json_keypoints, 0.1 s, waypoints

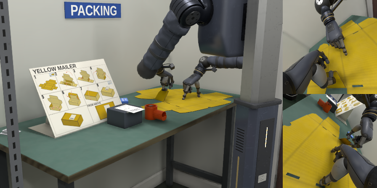R 511 -167 13, 2 1 -100, -2 100 1, 69, tips 15 -11 123, 15 103 125, 6 43 74, -10 40 67, -22 39 59. L 558 -34 57, 4 -10 -99, -41 91 -11, 15, tips 18 -27 106, 17 -69 107, 6 -43 74, -10 -40 67, -22 -39 60. Base. Camera -1001 1033 486, 84 -48 -23, -50 -87 0
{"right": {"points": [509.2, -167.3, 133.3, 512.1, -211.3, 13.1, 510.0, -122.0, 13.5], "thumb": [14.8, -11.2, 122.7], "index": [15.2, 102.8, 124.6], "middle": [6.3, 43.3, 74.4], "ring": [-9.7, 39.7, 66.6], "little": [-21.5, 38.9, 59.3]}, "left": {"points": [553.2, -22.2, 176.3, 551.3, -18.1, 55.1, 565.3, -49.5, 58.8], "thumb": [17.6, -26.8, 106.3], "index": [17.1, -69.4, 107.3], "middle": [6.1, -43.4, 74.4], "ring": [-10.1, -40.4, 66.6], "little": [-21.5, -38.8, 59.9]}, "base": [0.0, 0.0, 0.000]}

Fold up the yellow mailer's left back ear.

{"right": {"points": [510.1, -165.2, 117.5, 510.5, -207.7, -0.8, 509.7, -132.8, -4.0], "thumb": [16.2, -8.3, 124.1], "index": [14.8, 91.7, 127.1], "middle": [6.6, 43.2, 74.2], "ring": [-9.8, 39.8, 68.0], "little": [-21.2, 38.8, 59.6]}, "left": {"points": [560.2, -39.0, 160.1, 557.6, -34.5, 38.9, 572.3, -67.0, 42.7], "thumb": [17.7, -25.3, 107.5], "index": [17.1, -69.5, 107.4], "middle": [6.0, -42.9, 74.2], "ring": [-10.3, -39.8, 66.6], "little": [-20.9, -38.7, 59.9]}, "base": [0.3, 0.0, 0.000]}
